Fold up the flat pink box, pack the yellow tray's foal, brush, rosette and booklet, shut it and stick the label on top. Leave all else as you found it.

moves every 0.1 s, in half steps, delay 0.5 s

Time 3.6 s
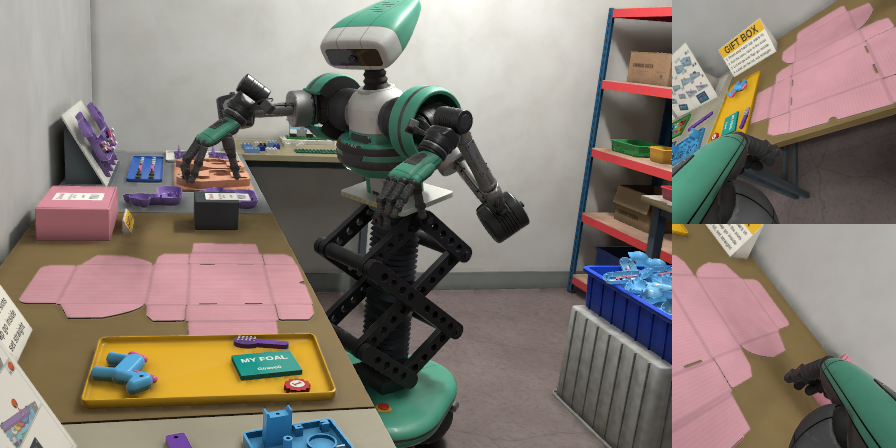C515 R436583659500600500419500441096t515488623i521606624m504606625r487607622l472604602e433556754 L539586604500600499581501559096t515512623i521394624m504394625r487393622l472396602e604596657

hold
R502492500e500484502 L500492500
R502476502e502452508 L502478502e496484500
R502456502498500502500e507424514 L502460502498500502500e496468502
R502442502e513412513 L502448502e498456500
R502444502e514418509 L502444502e498452496
R500454502e514430507 L500452500e500454500
R498458500e514436507 L500458500e502454502
R498462500e514440505 L500462500e502456504
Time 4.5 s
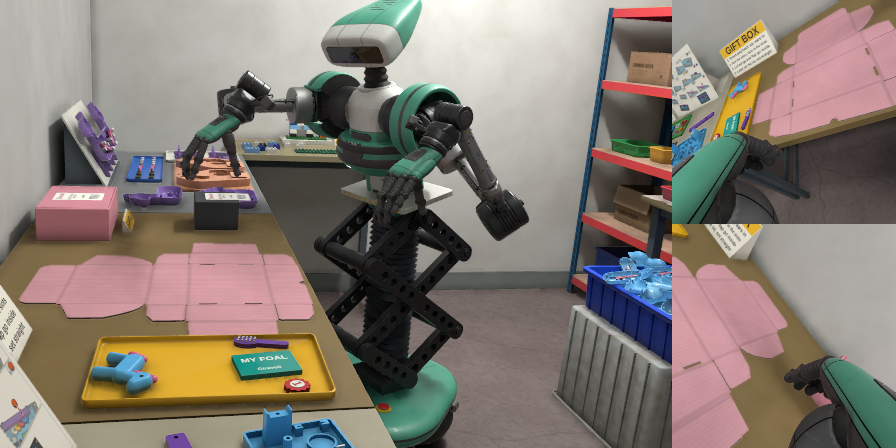C515 R436581659500600500419500441096t515488623i521606624m504606625r487607622l472604602e434552755 L539584604500600500581501559096t515512623i521394624m504394625r487393622l472396602e603595657

R500462500e514442505 L500462500e500458504
R500468500e514444503 L498466500e500458504
R500478498e514450503 L498476500500500498500e500464508
R500494498502500498500e508468502 Le498480508
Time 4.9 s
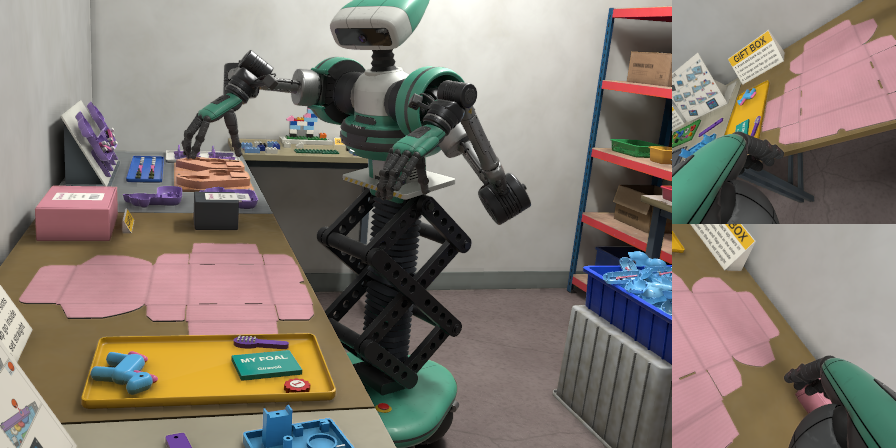C515 R436569659499600500419499441096t515488623i521606624m504606625r487607622l472604602e436534757 L539572604499600499581502559096t515512623i521394624m504394625r487393622l472396602e603585657

hold
L500504500502500500500
hold
L500496500
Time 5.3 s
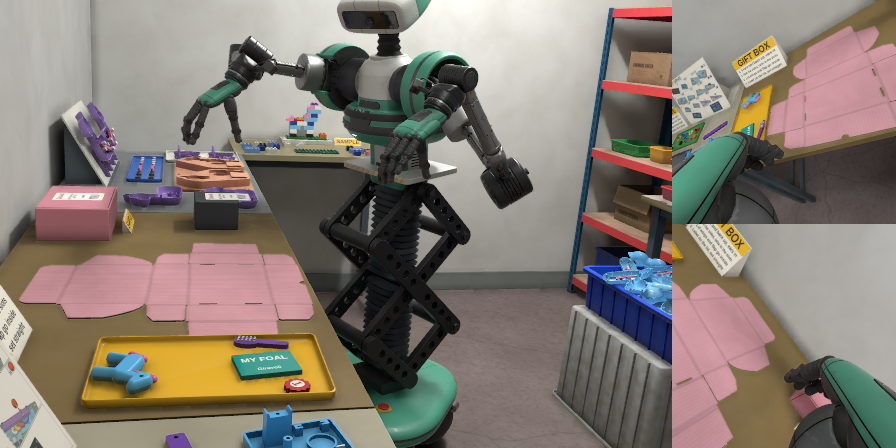C515 R436561659499600500419499441096t515488623i521606624m504606625r487607622l472604602e439522758 L539564604499600499581501559096t515512623i521394624m504394625r487393622l472396602e603576657

R500496502
B501504498
B502510495
B504518491
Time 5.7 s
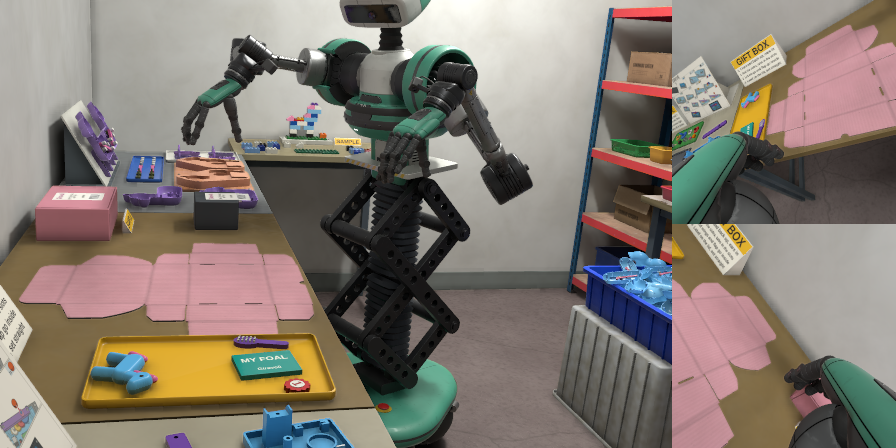C515 R436561659500600501419501441096t515488623i521606624m504606625r487607622l472604602e441518758 L539564604500600500581500558096t515512623i521394624m504394625r487393622l472396602e603574659

B505525488
B507532484
B508538481
B510544478
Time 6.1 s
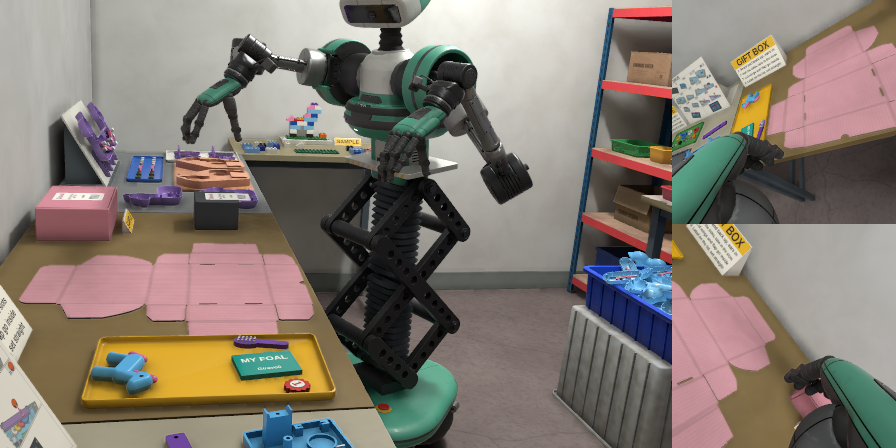C515 R436561659500600500419500441096t515488623i521606624m504606625r487607622l472604602e441518758 L539563604500600499581500558096t515512623i521394624m504394625r487393622l472396602e603574658

B511549475
B513554473
B513558471
B514562469
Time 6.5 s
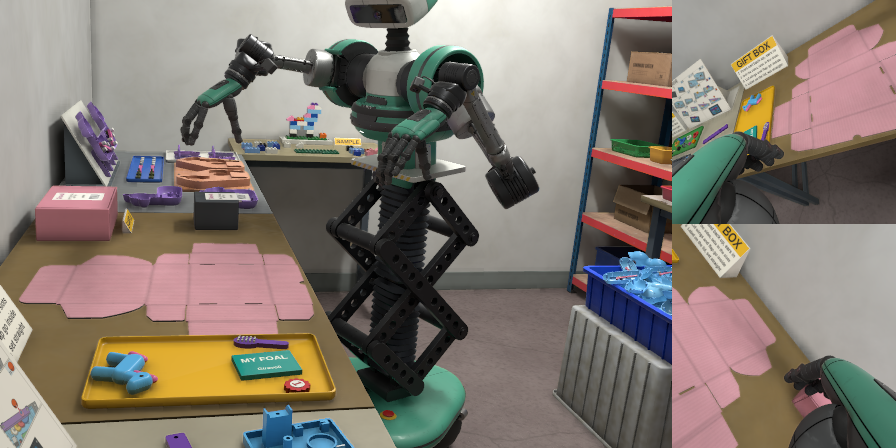C515 R437561652500600500417500445096t515488623i521606624m504606625r487607622l472604602e445518752 L538564593500600499584500555096t515512623i521394624m504394625r487393622l472396602e604574647

L500500498 B515565467
B516567467
B516567466
B516567466
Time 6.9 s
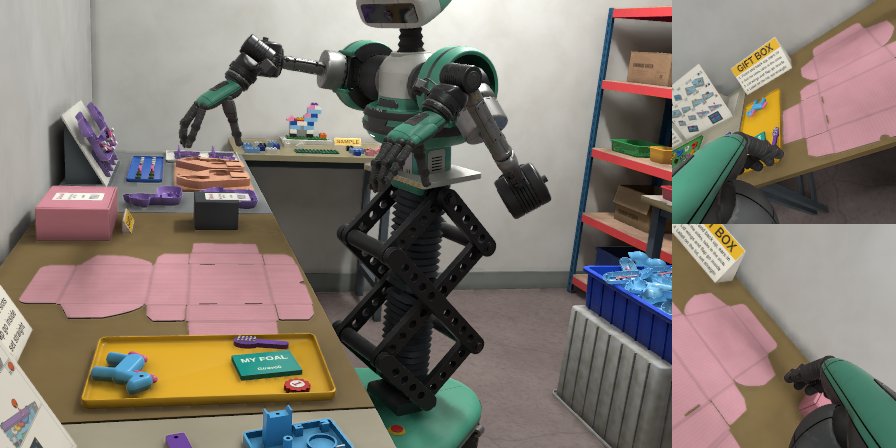C515 R438561641500600500413500451096t515488623i521606624m504606625r487607622l472604602e453518740 L534564574500600499587500549096t515512623i521394624m504394625r487393622l472396602e604574624

B516567466
B515565467
B514563468
B514560470
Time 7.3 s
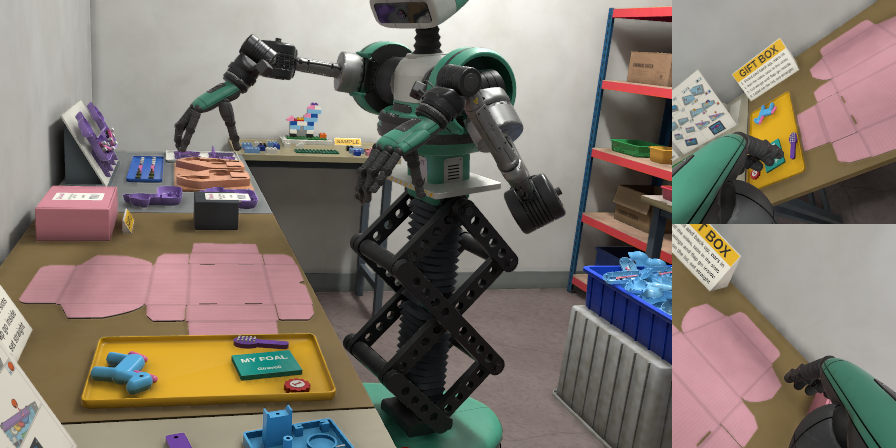C515 R438561625500600500409500459096t515488623i521606624m504606625r487607622l472604602e462518723 L527564550500600500592500540096t515512623i521394624m504394625r487393622l472396602e602574593

B513557472
B512552474
B510546477
B509541480
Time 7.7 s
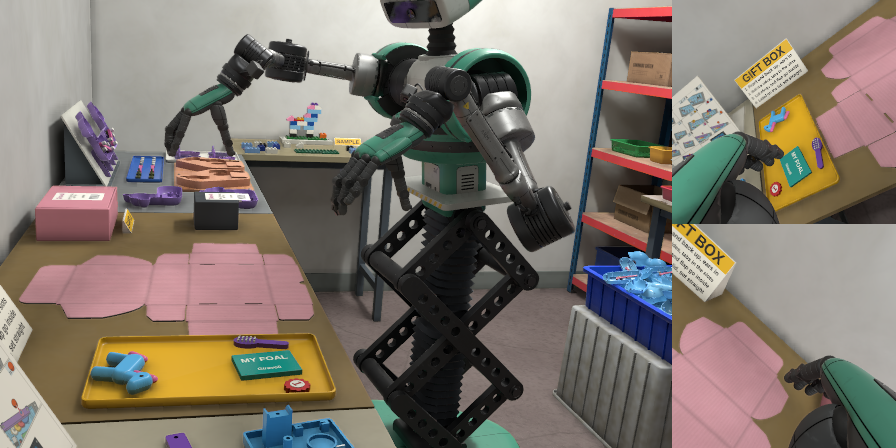C515 R436561610500600501405500469096t515488623i521606624m504606625r487607622l472604602e470518705 L518564526500600500595500531096t515512623i521394624m504394625r487393622l472396602e596574561

B508535483
B506528485
B504521489
B503514493
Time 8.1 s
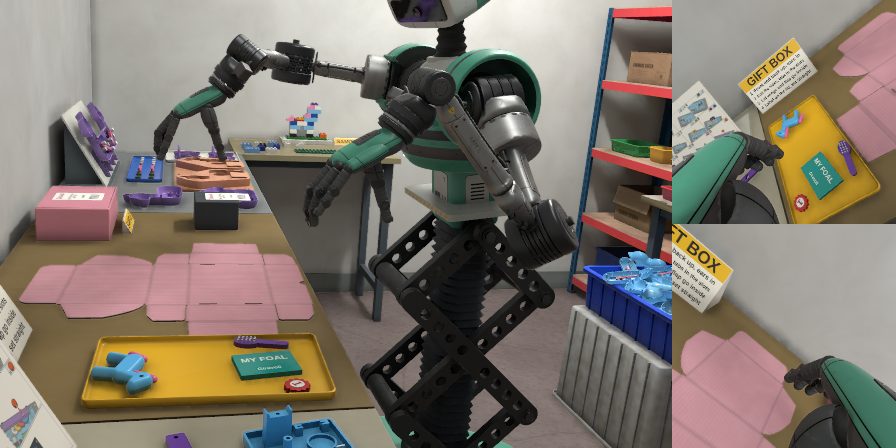C515 R434561596500600501403500477096t515488623i521606624m504606625r487607622l472604602e476518689 L508564506500600500597500523096t515512623i521394624m504394625r487393622l472396602e589574535

hold
hold
hold
hold
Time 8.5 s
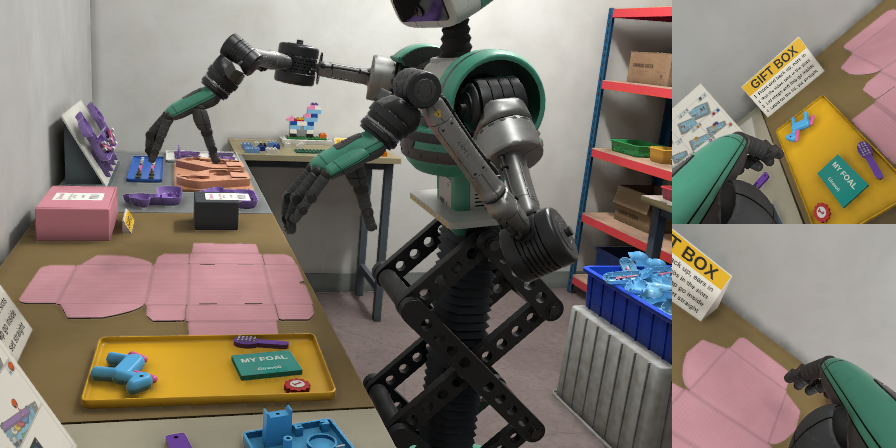C515 R432561589500600501402501481096t515488623i521606624m504606625r487607622l472604602e478518678 L502564495500600500598500518096t515512623i521394624m504394625r487393622l472396602e583574519

hold
hold
hold
hold
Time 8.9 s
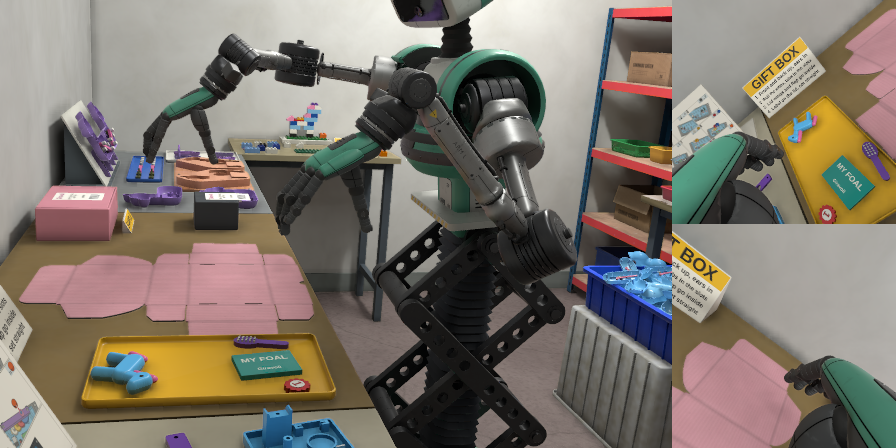C515 R431561588500600501402500482096t515488623i521606624m504606625r487607622l472604602e479518675 L500564494500600500598500517096t515512623i521394624m504394625r487393622l472396602e582574515

hold
hold
Li499500500m500513500r500505501
Li496500500m500539491r500528499l501515506
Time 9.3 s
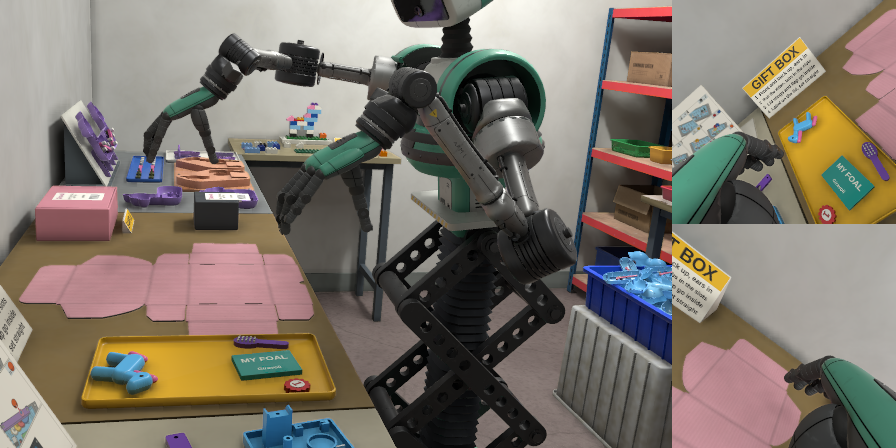C515 R431561588500600500402500482096t515488623i521606624m504606625r487607622l472604602e479518676 L501564494500600500598500517096t515512623i521394624m504394625r487393622l472396602e582574515

Li495500500m501556468r501559478l505546502
Li496500500m502544454r502557452l507562477
Lm502521462r503531449l505545453
Lm501505481l502516461
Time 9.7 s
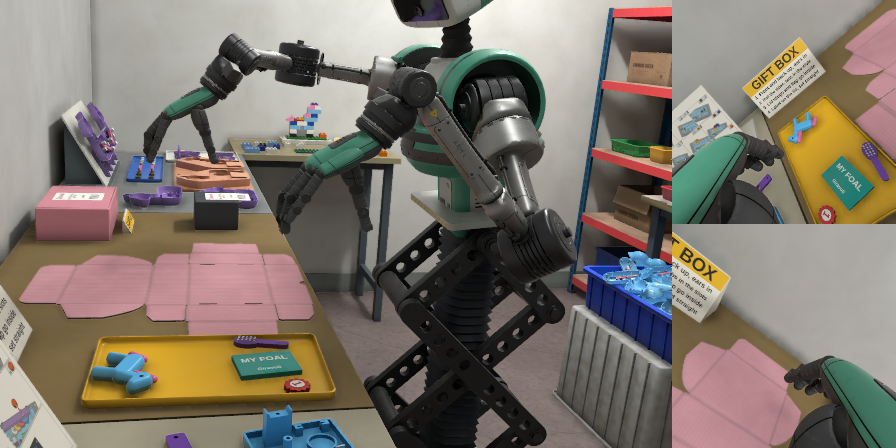C515 R431561588500600500402500482096t515488623i521606624m504606625r487607622l472604602e479518676 L500564494500600500598500517096t515512623i521394624m504394625r487393622l472396602e582574515

Ll500500480
Lm500500498
Lr500500499
Ri498500500m500487500r500495501 Ll501500498
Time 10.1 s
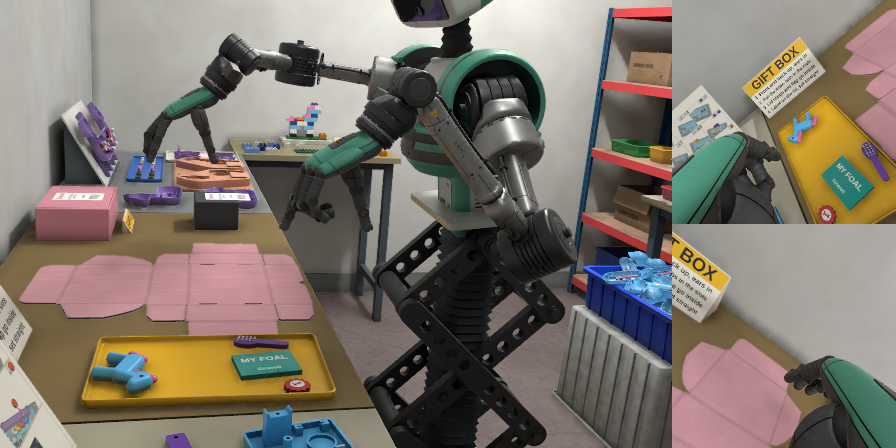C515 R431561588500600500402500482096t515488623i521606624m504606625r487607622l472604602e479518676 L500564494500600500598500517073t515512623i516395624m505455586r489458586l478455592e582574515

Ri496500500m500461491r500472499l501485506 Ll501500499
Ri495500500m501444468r501440477l505454502
Rm502456454r502443452l507438477
Ri498500500m502479461r506470449l506455454
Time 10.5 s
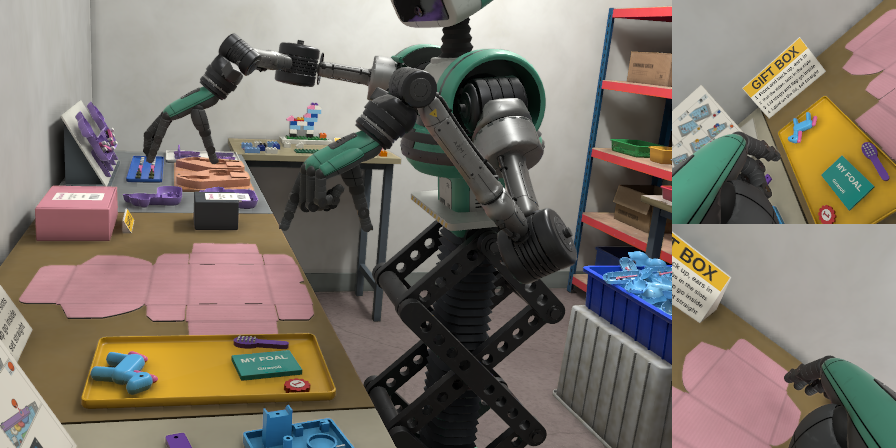C515 R431561588500600500402500482096t515488623i521606624m504606625r487607622l472604602e479518676 L500564494500600500598500517072t515512623i516395624m506457575r490460567l478461561e582574515

Rm501495481r502493473l504484459
hold
Rr500500496l501500495
Rm500500499l501500498
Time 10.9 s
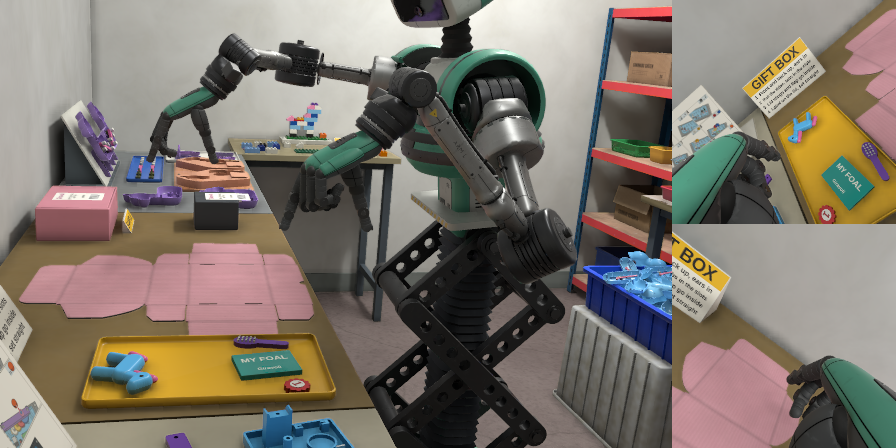C515 R431561588500600500402500482077t515488623i517605624m505554604r485556609l472569608e479518676 L500564494500600500598500517072t515512623i516395624m506456574r490460566l479461560e582574515

R504502498498500498500
R510506494494500492500
R517510487489502486500
R523514483483502481500e498508504
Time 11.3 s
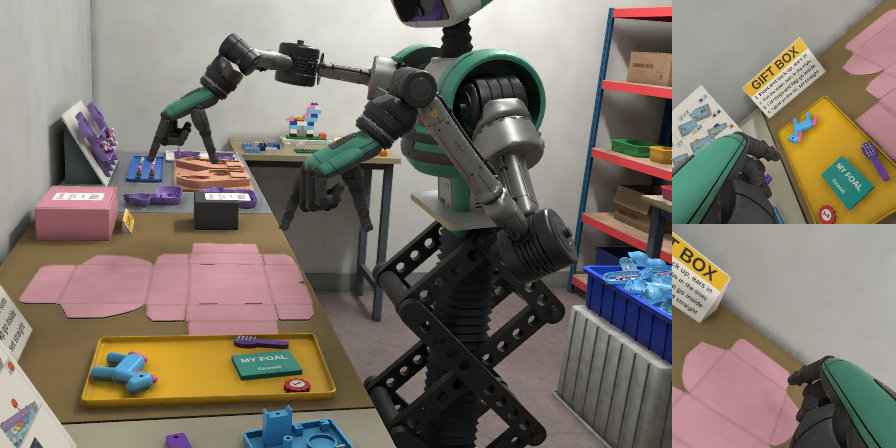C515 R431561588500600500402500482071t515488623i515605624m506543575r491539570l478539561e479518676 L500564494500600500598500517072t515512623i516395624m506456574r490460566l479461560e582574515

R533516476477504475500e498510508
R541518472473506469500e498516508
R548514464468506461500e498522506
R556510461464508456500e498526510
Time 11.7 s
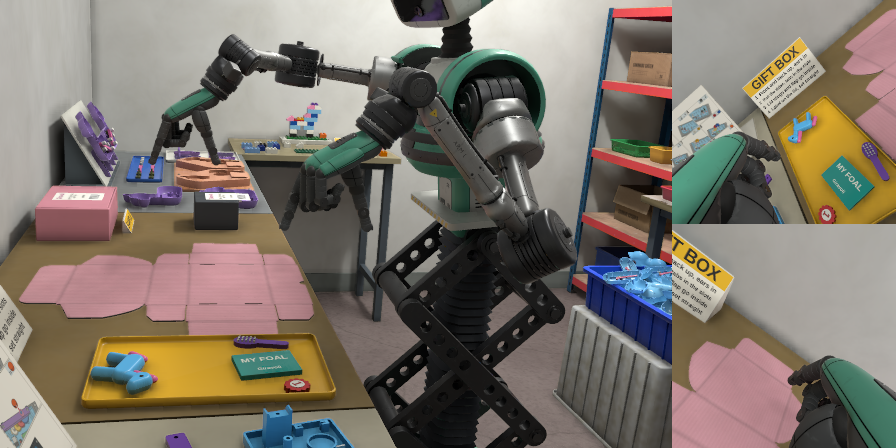C515 R433562587504600498402504482072t515488623i515606624m506543574r491540566l479539560e479518676 L501564494500600500598500517072t515512623i516395624m506456574r490460566l479461560e582574515

R560502459462512450500e499530512
R562490455457516444500e501530514
R562478455455520436500e501534514
R558464457453522428500e503536518
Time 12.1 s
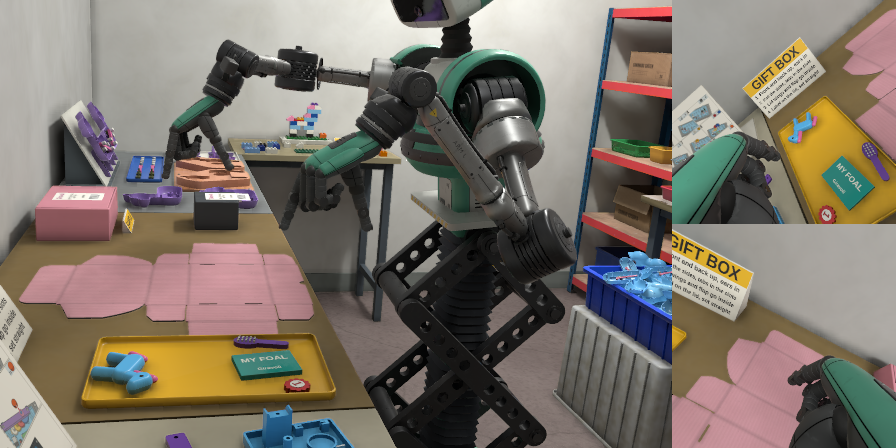C515 R440565582520597483403517484072t515488623i515606624m506543574r491540566l479539560e479521677 L500564494500600500598500517072t515512623i516395624m506456574r490460566l479461560e582574515

R548450462452526422500e503540520
R536434466450530416500e505542520
R521424475452532408500e507544522
R499414486451532402500e509544522
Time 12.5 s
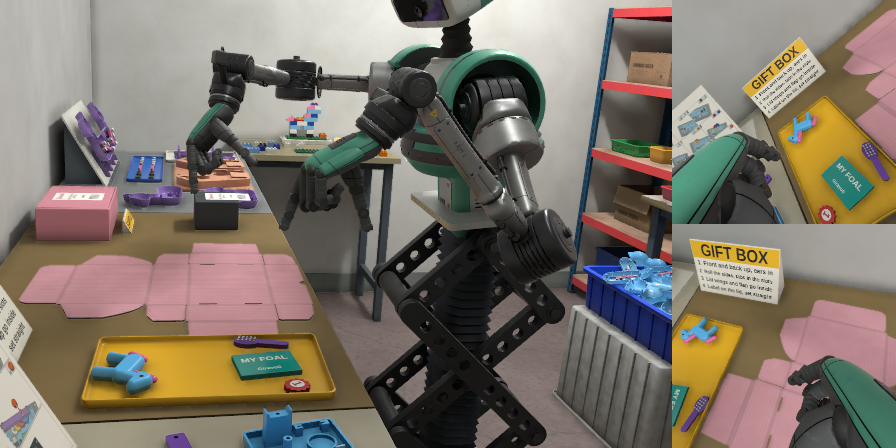C515 R453565572548576456413546483072t515488623i515606624m506543574r491540566l479539560e479527679 L500564494500600500598500517072t515512623i516395624m506456574r490460566l479461560e582574515

R476412499453534398500e511548522
R453412512457534392500e513548523
R431422527457532388500e515548525
R410438542459532384500e519548527
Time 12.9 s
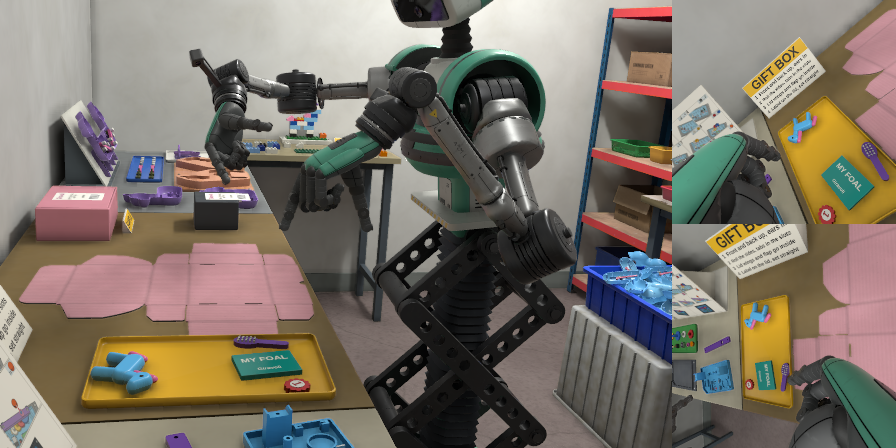C515 R465550562564514424450582473072t515488623i515606624m506543574r491540566l479539560e479535683 L500564494500600500598500517072t515512623i516395624m506456574r490460566l479461560e582574515

R395458557460530380500e521548527
R385482569460526378500e523546527
R381512576460524378500e525548527
R384536582460520378500e527544527
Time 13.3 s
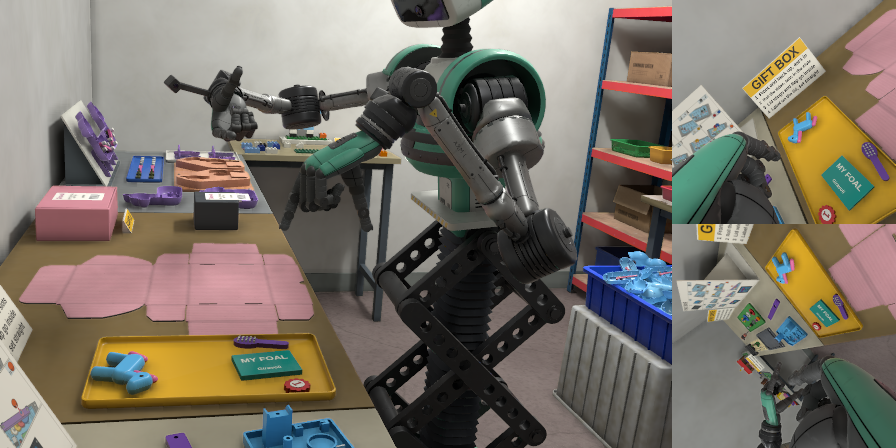C515 R457529562528450418508586450072t515488623i515606624m506543574r491540566l479539560e481544688 L501564494500600500598500517072t515512623i516395624m506456574r490460566l479461560e582574515

R394560583460518378500e529542527
R410578580462516382500e529538527
R431594569471516389500
R456604552483516403500
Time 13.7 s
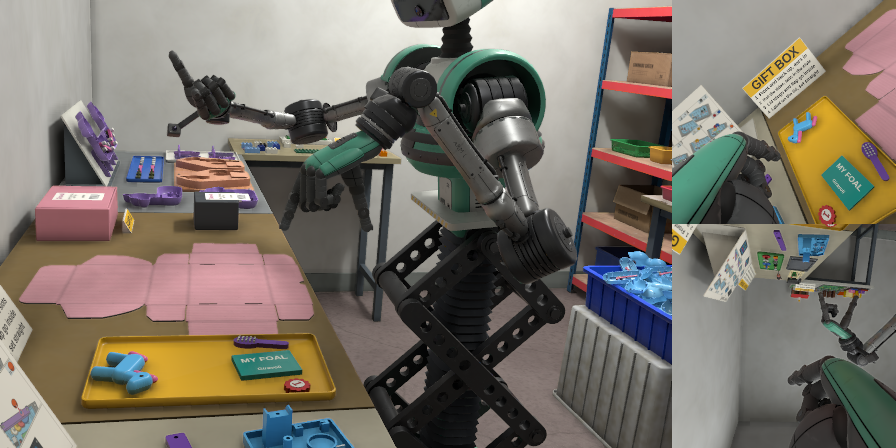C515 R432522575458435437553539425072t515488623i515606624m506543574r491540566l479539560e485553693 L501564494500600500598500517072t515512623i516395624m506456574r490460566l479461560e582574515

R482608535498514416500e519520517
R501608528517510429500e513510515
R509602532529506443500e511506516
R510588548534504452500e513506515
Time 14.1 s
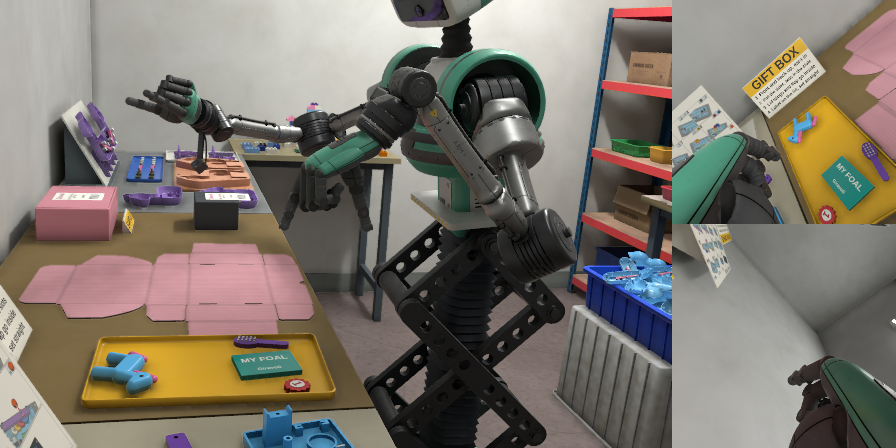C515 R409537592412481457547470417072t515488623i515606624m506543574r491540566l479539560e491560699 L500564494500600500598500517072t515512623i516395624m506456574r490460566l479461560e582574515

R505576566532502460500e513506519
R506562576528498465500e515506519
R508554580524494467500e515506519
R512540576521492471500e513504517
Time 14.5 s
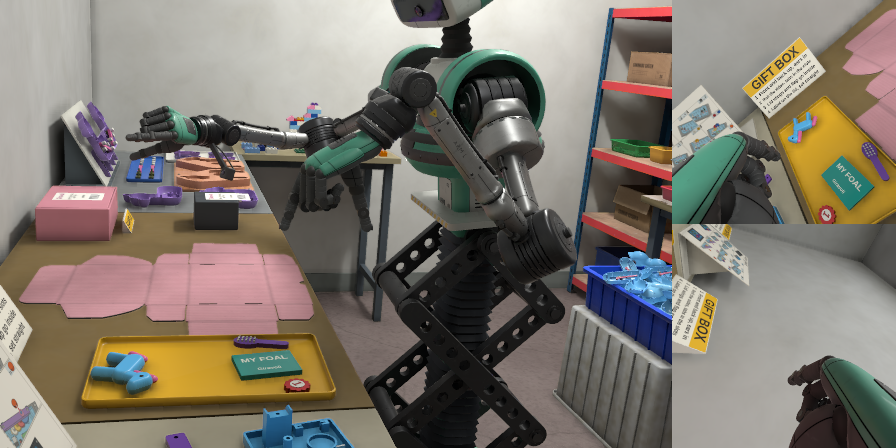C515 R406562600413535466516455412072t515488623i515606624m506543574r491540566l479539560e494564703 L500564494500600500598500517072t515512623i516395624m506456574r490460566l479461560e582574515

R515532569517490475500e513504515
R519526561513488477500e511504516
R520518551509488482500e509502514
R522514541507488484500e508504510
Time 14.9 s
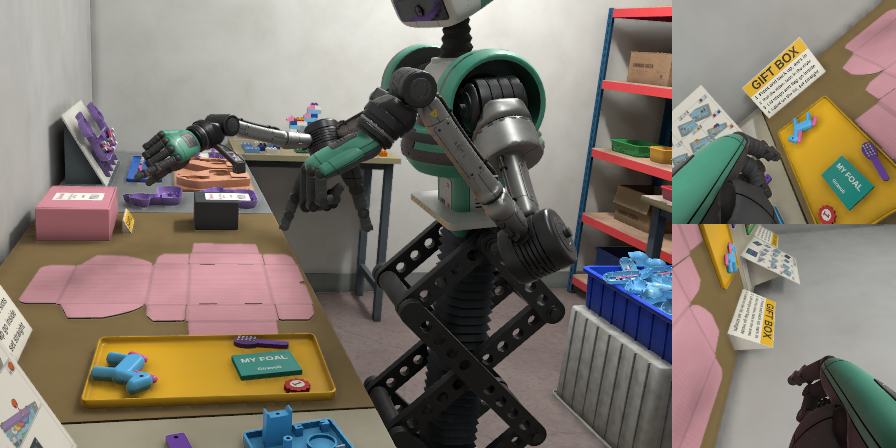C515 R408579614427564478505473404072t515488623i515606624m506543574r491540566l479539560e497566707 L500564494500600500598500517072t515512623i516395624m506456574r490460566l479461560e582574515

R518506533505488488500e506500508
R515504527504490492500e504500506
R511502520502494494500
R506500510
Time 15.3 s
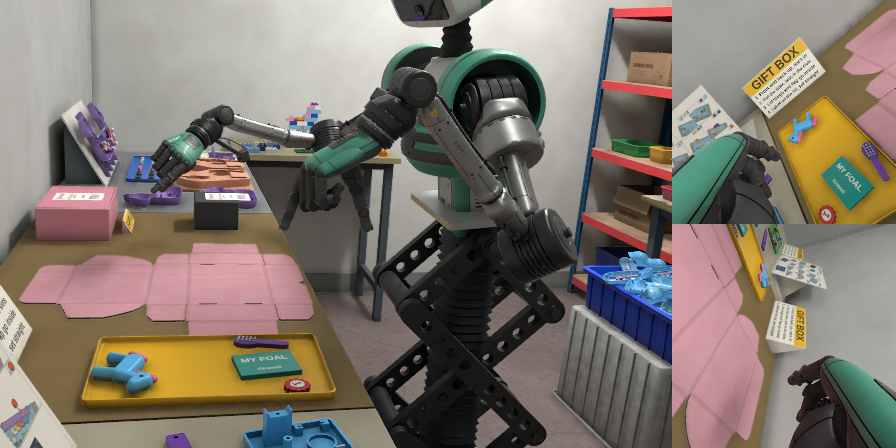C515 R412586628441578480510482402072t515488623i515606624m506543574r491540566l479539560e500567711 L501564494500600500598500517072t515512623i516395624m506456574r490460566l479461560e582574515

hold
hold
R500500500
hold
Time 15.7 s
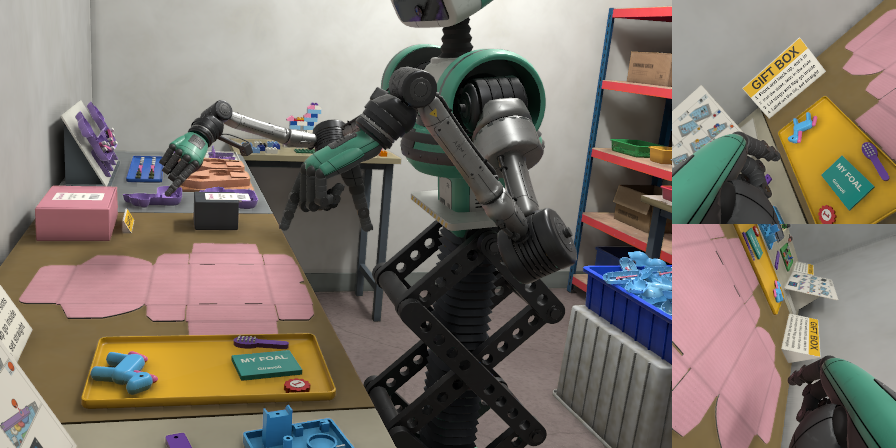C515 R416587635449583478516484403072t515488623i515606624m506543574r491540566l479539560e502567713 L500564494500600500598500517072t515512623i516395624m506456574r490460566l479461560e582574515

Rt500505501i500496501 L490502508498506502500t500495501i499510501
R500498500500498500500t500510502i500490502 L469510523494520506500t500490501i499515501
Rt500512501i500488501 L454518536492532510500t500488501i500515496
Rt500511499i500487495 L448520540491536512500t500489499i500513488
Rt500510494i500489491 L446520543491536512500t500489494i501512484
Rt499511488i500488484 L448518540491536512500t500488486i501510488
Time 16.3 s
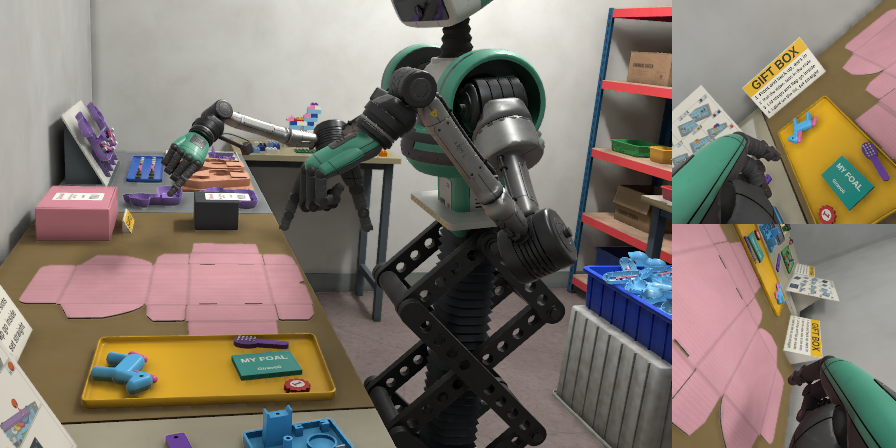C515 R417588636450584478516484403071t515488623i515605624m506543574r491540566l479539560e503567714 L500564494500600500599500517071t515512623i516395624m506456574r490460566l479461560e582574515

Rt501511484i501489487 L448518540491536512500t500489484i501510494
Rt501510488i501490493 L448520540493534514500t500491489i501509499
Rt501512493i501490498 L448520540493534512500t501489495i501511500
Rt501510498i502489500 L448520540491536512500t502490498i501505500
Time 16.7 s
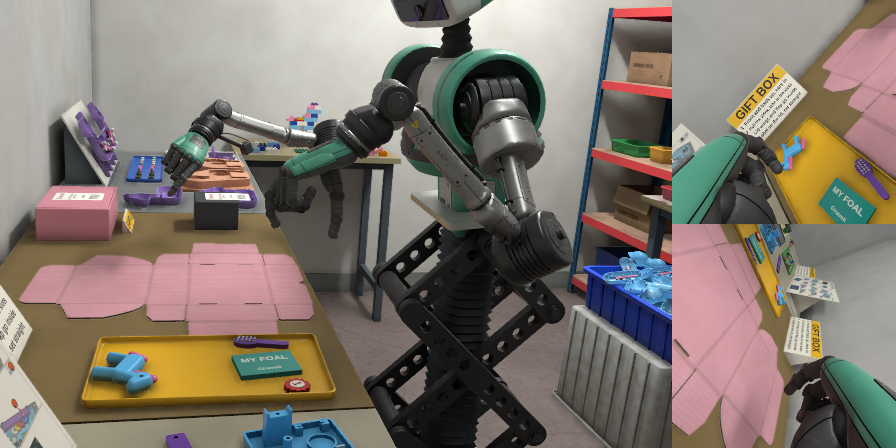C515 R417588636450584478517484403051t515501624i515590624m506543574r491540566l479539560e502567714 L492567500493600495600507498048t515499624i515415620m506456574r490460566l479461560e581575516

Rt501510499i501495499 L446518539491536512500t502490499i501505500
Rt501507500i501495500 L448520538493536514500t501493500
L448520538491536514500i500501500
Rt500498500i500498500 L448520540491534512500t499501499i500505498m500500499r500500499l500500499
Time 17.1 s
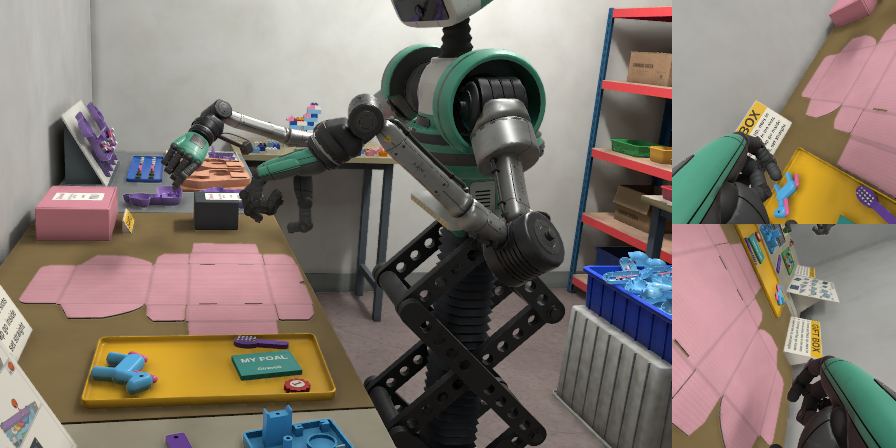C515 R417588636450584478517484403026t516517608i516573608m506543574r491540566l479539560e502567714 L479572510482598491594515469025t516483608i517430608m506456574r490460566l479461560e577575516

Rt500501498i501493497m500500498r499500498l500501498 L448520540491534512500t500503500i500501500m500499500
Rt500501500i500499500m500501500r499500500l500501500 L448520538493536512500t500499500m500500501
Rt500502499i500498499m500500501 L448520538491536512500t501495499i501504499m500500499r500500499
R500500500t500501500i499503501r500500501l500500501 L446520539491536512500t500499500i500499500m500501500r500500501l501500500
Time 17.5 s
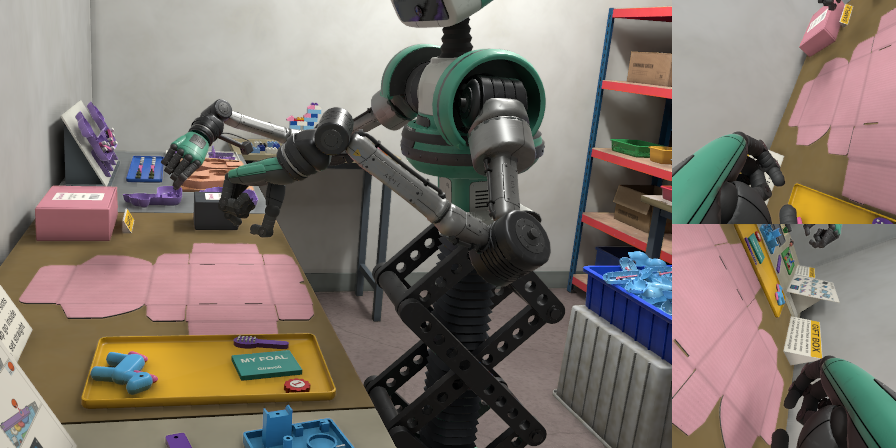C515 R417588636450584478517484403010t517529607i518565608m506543574r491540566l479539560e502567714 L467576518471595491581519444010t518471607i518436608m506457574r490460566l479461560e572575515

R500502500 L446522539491536512500t500499500m500500501
R500504500t500501501 L448524536491534512500m500500501
R500510500 L448528538493534512500
R502514500 L448534538493536512500
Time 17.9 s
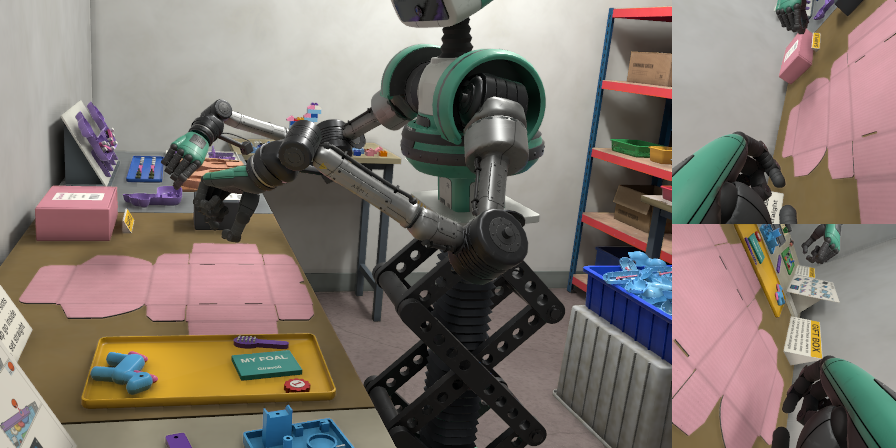C515 R417588636450584478517484403007t517530606i519560607m506544573r490540565l479539559e502567714 L457579525462592492565521427010t517472607i518438608m506456574r490460566l478461559e563575516

R502530500 L454548534493532512500
R500558500 L465570524492522510500
R500584500 L479592515496514506500
R500598500 L490602506
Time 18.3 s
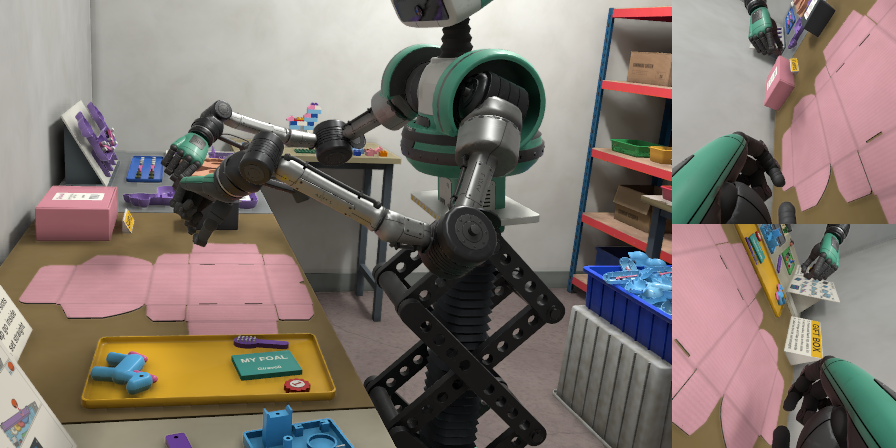C515 R417588636450584478517484403007t517531606i518563608m506543574r490540566l478539560e502567713 L443585534452588497539519410007t517469606i518437608m506457575r490460566l479461559e552575519

R502586500 L498586502
R502548502502500500500 L502546498
hold
L502498500498500500500
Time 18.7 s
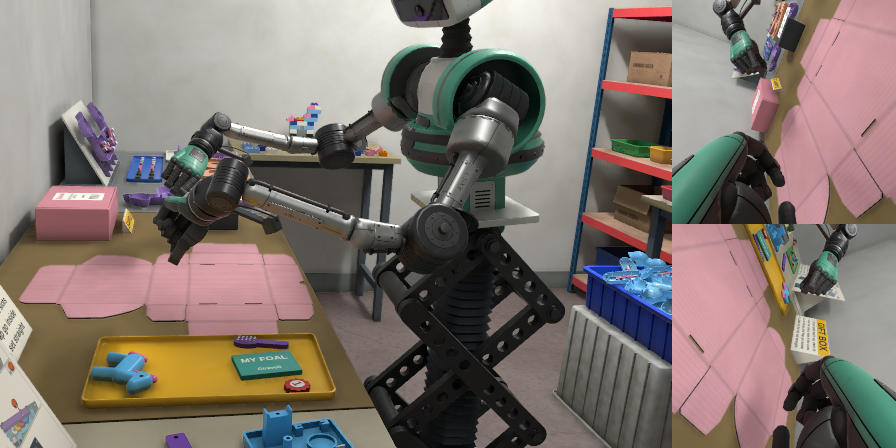C515 R417595636450584477517484403007t517531607i518563608m506543574r490540566l478539560e504569713 L435595541446584503520516403007t517469606i518437608m506457575r490460566l479461559e543576524

hold
hold
R502538500 L504534492
R504574500 L505566486
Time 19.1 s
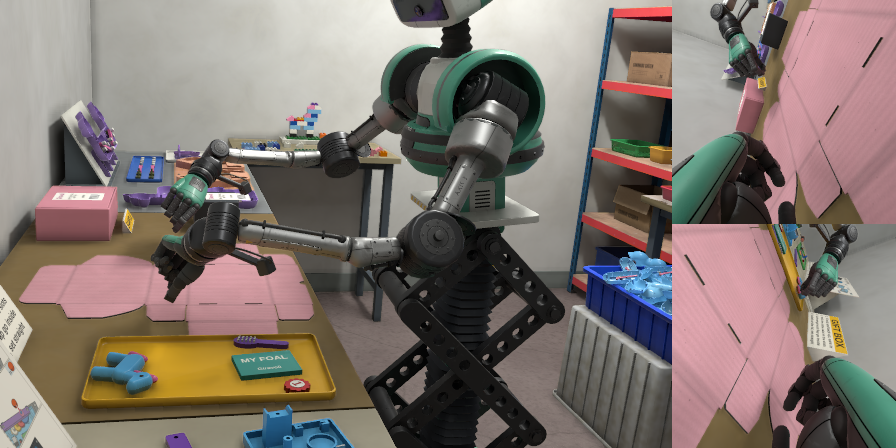C515 R417612636450584478517484403007t517531607i518563608m506543574r490540566l478539560e507574710 L433611542446584505517516403007t517469606i518437608m506457575r490460566l479461559e542579528

R504574500 L506566490
R502544500 L502540496
R502520502 L500518500
L500506500
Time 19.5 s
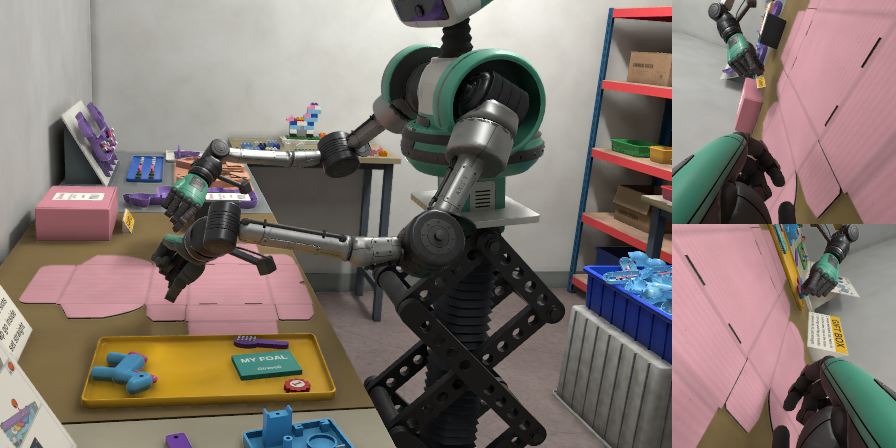C515 R417612636450584478517485403007t517531607i518563608m506543574r490540566l478539560e507574710 L433612541445584504517515403007t517469606i518437608m506457575r490460566l479461559e542579528

L500502500500498500500
hold
R500504500t502498501
R500504498i500499501 L500502502
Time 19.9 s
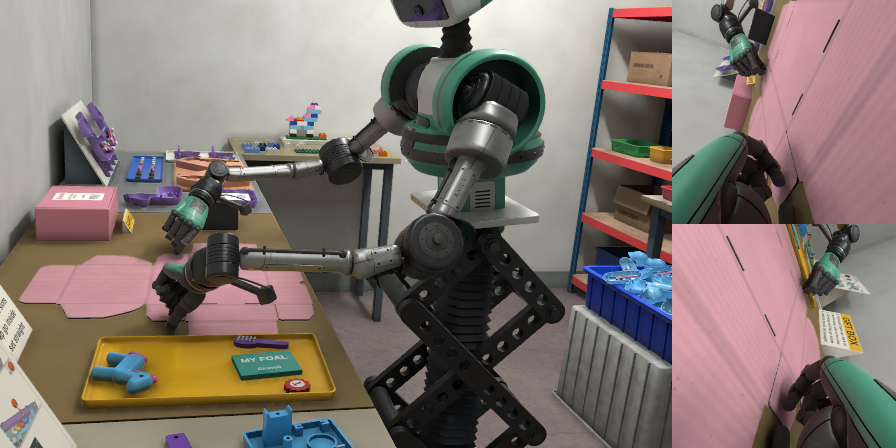C515 R417624636450584478517485403006t517532606i518563608m506543574r490540566l478539560e508578707 L434623540446584504517516403007t517469606i518437608m506457575r490460566l479461559e543581531

R501504488 L497502512
R505504478t502498501 L495502522t502501501
Rt502499501 L497502518i500501500
R502504492i500501500 L498504508
hold
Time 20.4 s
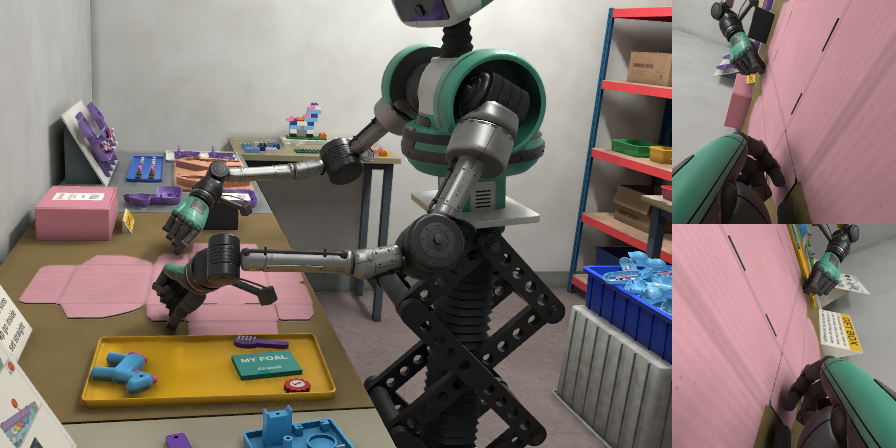C515 R418624636450584478517485403006t516532606i518563607m506543574r490540566l478539560e508578707 L434623540445584504517516403007t517468606i518437608m506457575r490460566l479461559e543581531

hold
R502506494t503500501 L498504506t502500501
R502506492 L498504510
R502506492
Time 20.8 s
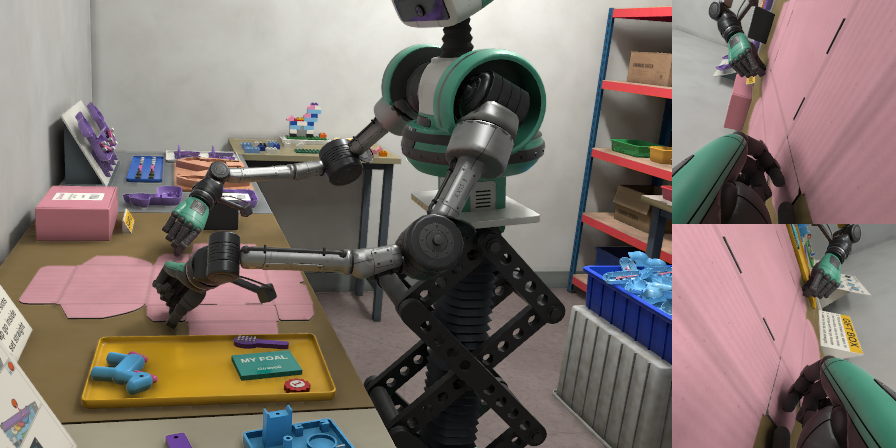C515 R418624633450584478517485403007t517531606i518562608m506543574r490540566l478539560e508578706 L434623542445584503517515403007t517469606i518437608m506457575r490460566l479461559e543582532

hold
Rt502501500
Rt502502500
R502508496 L496506510t502498500
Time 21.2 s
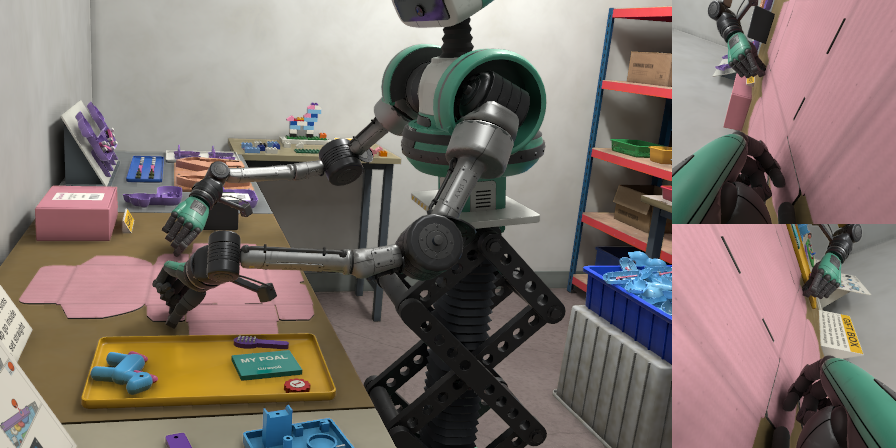C515 R418624633450584478517485403008t517530607i518563608m506543574r490540566l478539560e508578705 L434623542445584503518515403007t517469607i518438608m506457575r490460566l479461559e543582532

R498508508 L495506520t502498499
R495506522t502503500 L492506534t502497499
R493506532 L490506543
R494506536 L490506545
R494506534t502503499 L490506545t503496499
R493504532t502503499 L492504540
R497494520 L493494530t503495498
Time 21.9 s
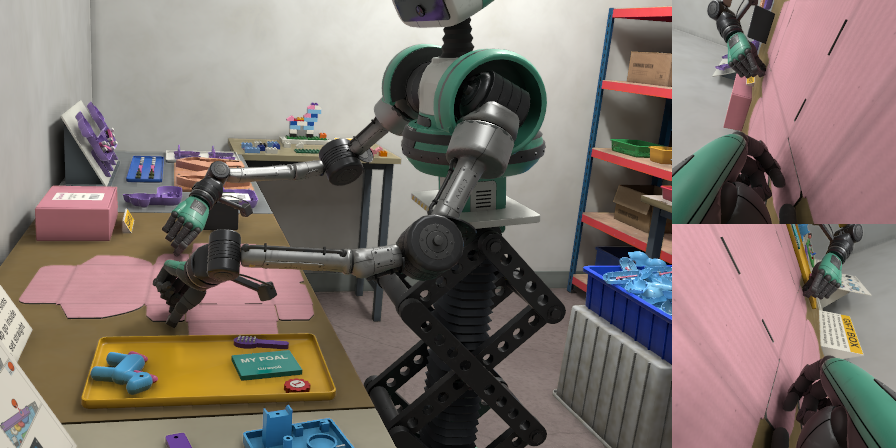C515 R418624633450584478517485403008t517530607i518563608m506543574r490540566l478539560e508578705 L434623543445584503518515403009t517471607i518438608m506457575r490460566l479461559e543582532

R498484506 L497484518
R500472494 L498472510
R503464488t501505499 L498466510t501494498
R505460482t501505498 L497460516t500494497
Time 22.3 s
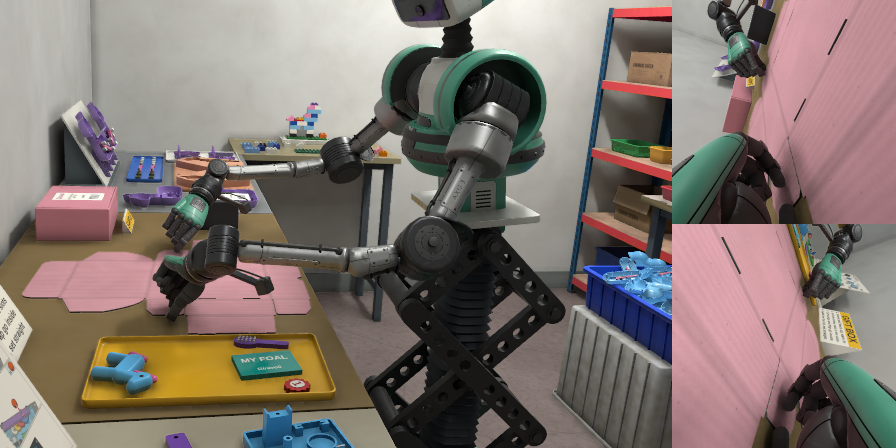C515 R416624641450584478517485403007t517531607i518563608m506543574r490540566l478539560e509577708 L432623551445584503518515403009t517471607i518438608m506457575r490460566l479461559e542583534

R505458478t500506498 L497458522t500493497
R507458468t500507497 L495458532t500493497
R508460460t500507497 L494460540
R510466449t501507497 L492466548t501494498
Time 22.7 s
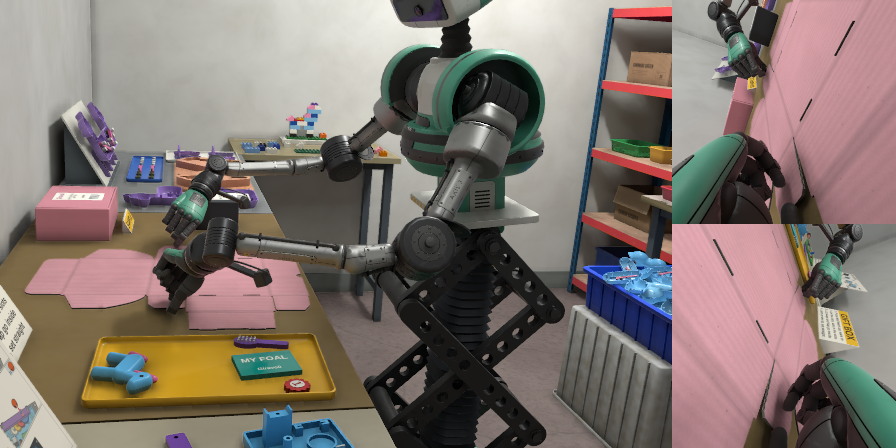C515 R416623644450584478517485403008t519530607i518563608m506543574r490540566l478539560e509576710 L431622554446584503517515403009t519471607i518438608m506457575r490460566l479461559e541583535

R509476444t502507498e485496489 L491474555t501495499
R511486439 L489486561
R513496437t503502500 L489494565t502499501
R513506435t503499501 L489506565t502501502
